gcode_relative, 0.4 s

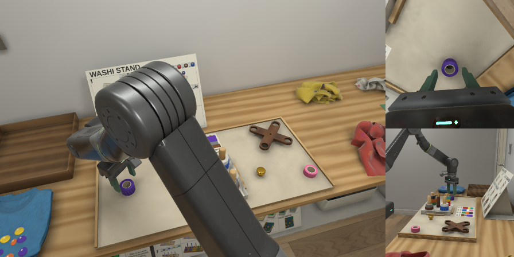R 555 284 69, 0 -1 -100, -71 71 0, 60. Base. Camera 19 176 741, 72 -16 -68, -25 -97 -3

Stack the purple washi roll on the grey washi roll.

G91 G1 X-0.9 Y0.8 Z-1.7
